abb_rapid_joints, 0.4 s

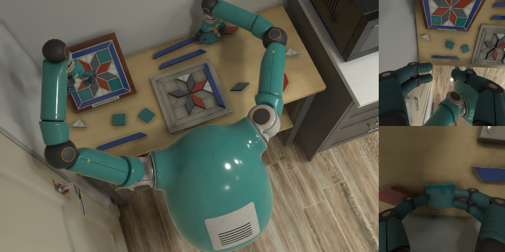R joints 116 62 -80 75 98 -87 -58, 625 -231 10, -1 1 -100, -13 99 1, 43, tips 0 -33 130, 12 27 131, -12 27 131. L joints 30 144 27 80 -38 112 -66, 395 330 368, 1 0 -100, 0 -100 0, 32, tips 0 25 129, 12 -24 131, -12 -24 131. Torso joints 326. Base. Camera -371 125 1649, 36 -7 -93, -34 -94 -6
T_ROB_R: MoveAbsJ [116.3,61.8,-80.1,74.9,97.5,-87.1,-58.5], vmax, fine, tool0;
T_ROB_R: g_MoveTo 43.2;
T_ROB_R: Set_thumb [0.0,-32.8,129.9];
T_ROB_R: Set_index [11.5,27.4,130.8];
T_ROB_R: Set_middle [-11.5,27.5,130.8];
T_ROB_L: MoveAbsJ [30.0,144.3,27.4,80.2,-37.8,111.8,-65.7], vmax, fine, tool0;
T_ROB_L: g_MoveTo 32.2;
T_ROB_L: Set_thumb [0.0,25.3,129.4];
T_ROB_L: Set_index [11.5,-24.0,130.7];
T_ROB_L: Set_middle [-11.5,-24.0,130.7];
Set_torso [325.9];
Set_base [0.0,0.0,0.0];

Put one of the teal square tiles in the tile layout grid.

T_ROB_R: MoveAbsJ [116.6,61.8,-79.9,74.8,97.7,-87.6,-58.4], vmax, fine, tool0;
T_ROB_R: g_MoveTo 28.1;
T_ROB_R: Set_thumb [0.0,-29.3,128.4];
T_ROB_R: Set_index [11.5,25.2,129.9];
T_ROB_R: Set_middle [-11.5,24.8,129.6];
T_ROB_L: g_MoveTo 32.0;
T_ROB_L: Set_thumb [0.0,25.3,129.6];
T_ROB_L: Set_index [11.5,-23.9,130.8];
T_ROB_L: Set_middle [-11.5,-23.9,130.8];
